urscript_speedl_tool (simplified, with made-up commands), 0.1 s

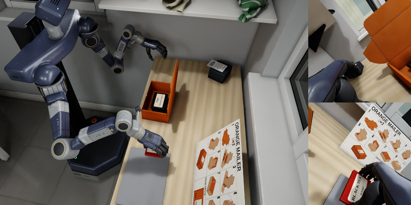R -9 956 529, 5 100 -2, 97 -6 -23, 80, tips 15 1 126, 21 95 126, 4 96 125, -12 97 121, -28 94 107. L 14 896 1122, 40 91 -13, -86 42 28, 72, tips 15 -3 124, 21 -91 125, 4 -91 126, -13 -91 121, -27 -89 109. Base. Camera 1872, -1 76 65, 100 1 0

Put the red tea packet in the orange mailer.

right: speedl(in_tool([0.208, -0.067, -0.019, -0.14, -0.03, 0.05]), a=5)
right: rq_move(81)
right: set_thumb([0.000, 0.000, 0.000])
right: set_index([0.000, 0.000, 0.000])
right: set_middle([0.000, 0.000, 0.000])
right: set_ring([0.000, 0.000, 0.000])
right: set_little([0.000, 0.000, 0.000])
left: speedl(in_tool([0.000, 0.000, 0.000, 0.00, 0.00, 0.00]), a=5)
left: rq_move(61)
left: set_thumb([0.000, 0.000, 0.000])
left: set_index([0.000, 0.000, 0.000])
left: set_middle([0.000, 0.000, 0.000])
left: set_ring([0.000, 0.000, 0.000])
left: set_little([0.000, 0.000, 0.000])
set_base([0.000, 0.000, 0.00])
